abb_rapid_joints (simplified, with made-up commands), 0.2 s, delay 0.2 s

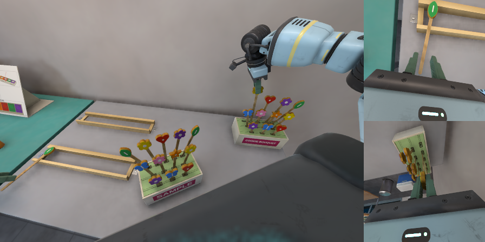R joints 129 57 -123 79 -90 102 -45, 460 -529 273, -17 -35 -92, 87 -49 2, 10. L joints 53 56 -35 60 86 -68 -51, 552 523 63, 41 -31 -86, -62 -78 -1, 32. Torso joints 511. Base. Head -21 43. Camera 98 -30 574, 68 -26 -69, -36 -93 0
T_ROB_R: MoveAbsJ [129.3,57.0,-122.8,78.8,-89.8,102.1,-45.2], v10, fine, tool0;
T_ROB_R: g_MoveTo 9.7;
T_ROB_L: MoveAbsJ [52.8,55.9,-34.8,59.9,85.6,-68.2,-51.2], v10, fine, tool0;
T_ROB_L: g_MoveTo 32.1;
Set_torso [511.1];
Set_base [0.0,0.0,0.0];
Set_head [-21.2,43.5];

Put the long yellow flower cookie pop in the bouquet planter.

T_ROB_R: MoveAbsJ [126.7,58.2,-123.1,80.0,-90.9,99.3,-44.1], v100, fine, tool0;
T_ROB_R: g_MoveTo 9.4;
T_ROB_L: MoveAbsJ [53.7,53.1,-35.4,56.5,84.3,-67.1,-52.5], v80, fine, tool0;
